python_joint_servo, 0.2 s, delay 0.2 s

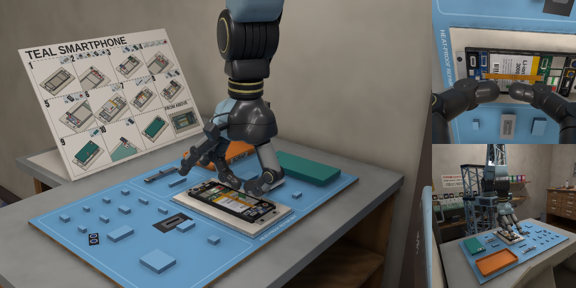R joints 28 28 -13 128 15 26 -32, 451 -313 914, 1 0 -100, 93 -36 0, 9, tips 0 -17 158, 30 122 159, 0 16 161, -30 123 158. Torso joints 526. Camera 226 430 1308, 33 -87 -37, -94 -35 0
arm.servo_j([0.482, 0.486, -0.228, 2.231, 0.262, 0.447, -0.550])
arm.gripper.move(0.009)
arm.move_thumb(0.000, -0.017, 0.158)
arm.move_index(0.030, 0.122, 0.159)
arm.move_middle(0.000, 0.016, 0.161)
arm.move_ring(-0.030, 0.123, 0.158)
torso.move(0.526)

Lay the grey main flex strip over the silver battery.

arm.servo_j([0.475, 0.481, -0.234, 2.227, 0.257, 0.459, -0.544])
arm.gripper.move(0.010)
arm.move_thumb(0.000, -0.018, 0.158)
arm.move_index(0.030, 0.125, 0.157)
arm.move_middle(0.000, 0.015, 0.161)
arm.move_ring(-0.030, 0.124, 0.156)
